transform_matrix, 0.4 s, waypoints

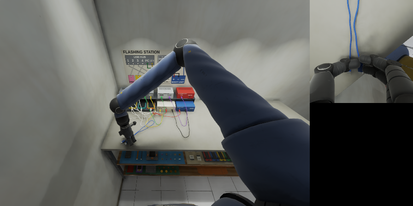R 584 115 31, 0 0 -100, -83 -56 0, 0, tips 0 -14 158, 15 3 160, -15 13 160. Base. Camera 142 -14 760, 75 -12 -65, -15 -99 0
matrix: 0.557 -0.831 0.002 0.584 -0.831 -0.557 -0.005 0.115 0.005 0.001 -1.000 0.031; gripper: 0.000; thumb: 0.000 -0.014 0.158; index: 0.015 0.003 0.160; middle: -0.015 0.013 0.160
base: 0.000 0.000 0.000

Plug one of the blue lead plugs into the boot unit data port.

matrix: 0.140 -0.990 -0.019 0.581 -0.990 -0.140 -0.009 0.044 0.006 0.020 -1.000 0.065; thumb: 0.000 -0.009 0.156; index: 0.015 -0.001 0.158; middle: -0.015 0.009 0.158
